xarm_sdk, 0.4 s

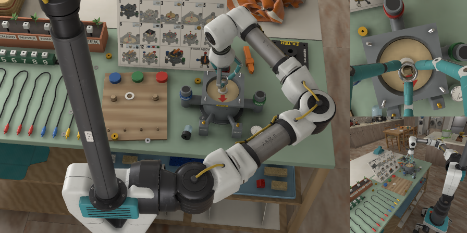R 580 -307 162, 19 -11 -98, -71 -70 -6, 26, tips 0 -19 199, 16 9 199, -19 11 199. Base. Camera -456 -204 1411, 57 4 -82, 4 -100 -2
arm.set_servo_cartesian([580.1, -306.8, 162.3, -176.6, -12.3, -46.0])
arm.set_gripper_position(128)
arm.move_thumb(0.0, -19.2, 199.4)
arm.move_index(15.7, 9.2, 198.8)
arm.move_middle(-18.5, 10.6, 199.1)
base.move(0.0, 0.0, 0.0)

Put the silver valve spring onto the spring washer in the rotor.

arm.set_servo_cartesian([580.0, -307.0, 150.0, -176.6, -12.4, -46.0])
arm.set_gripper_position(58)
arm.move_thumb(-1.0, -10.8, 196.9)
arm.move_index(5.3, 4.3, 195.2)
arm.move_middle(-4.3, 1.1, 194.0)
base.move(0.0, -0.1, 0.0)
